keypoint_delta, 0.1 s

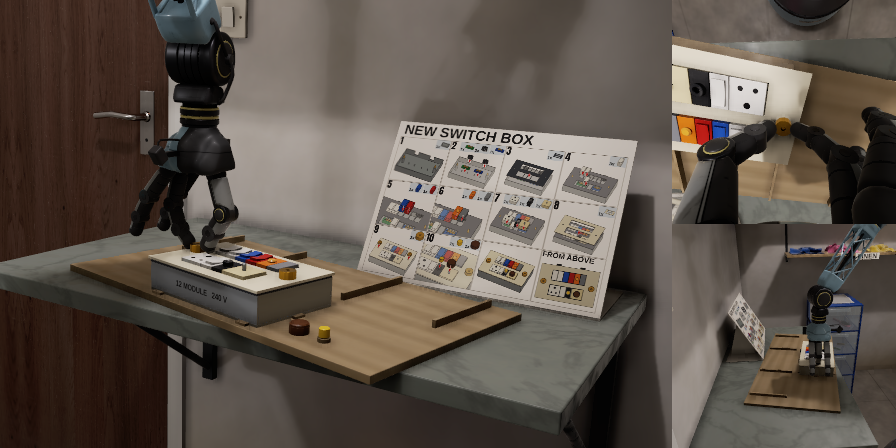R -206 285 1243, -1 100 1, -83 -1 56, 17, tips 0 -22 175, 30 107 170, 0 18 177, -30 106 171. Camera 374, 1 20 98, 100 -4 0

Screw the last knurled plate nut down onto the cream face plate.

R499499499483500504522500501t500510496i500492504m500485494r500494503
